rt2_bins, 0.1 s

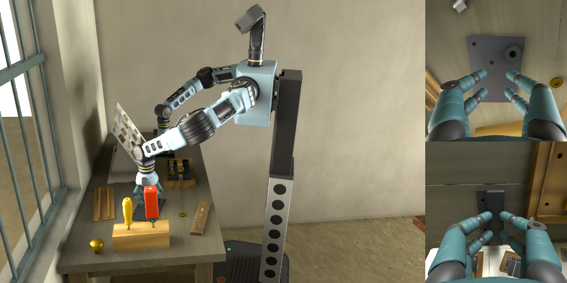R 512 -95 44, 0 0 -100, -34 94 0, 11, tips 19 -14 129, 19 13 129, -19 13 129, -19 -13 129. L 411 373 47, 0 -1 -100, -99 -11 1, 30, tips 19 24 131, 19 -23 131, -19 -23 131, -19 23 131. Base. Camera -80 1470 830, 19 -90 -40, -98 -22 2

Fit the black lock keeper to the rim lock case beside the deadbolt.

0 128 128 129 128 128 128 255 128 128 128 128 128 128 128 128 128 128 128 128 128 128 128 128 128 128 185 128 128 128 128 128 128 128 128 128 128 128 128 128 128 128
